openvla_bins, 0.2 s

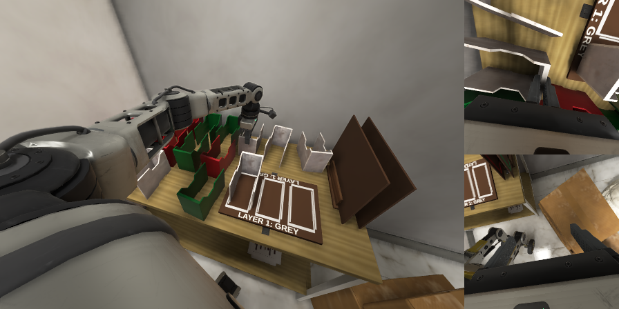R 425 258 65, 11 42 90, 96 20 -21, 110. L 69 -63 684, 0 73 68, -34 64 -69, 8. Base. Head 38 43. Camera 522, 0 -73 -68

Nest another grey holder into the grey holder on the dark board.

128 128 128 128 128 128 255 128 119 120 128 128 128 1 128 128 128 128 128
